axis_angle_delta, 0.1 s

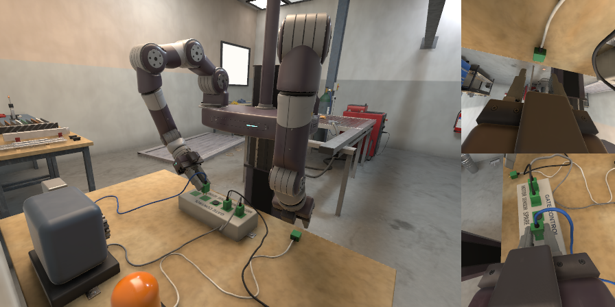R 289 -27 102, 3 78 -62, 100 -3 1, 25. L 221 289 69, -61 -5 -79, 7 -100 0, 48. Base. Camera 786 470 436, -76 -58 -30, -62 79 3

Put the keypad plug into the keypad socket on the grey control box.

right position: 0.1 0.0 -0.8; gripper: 0.0
left position: 0.0 0.0 0.0
base: 0.0 0.0 0.0
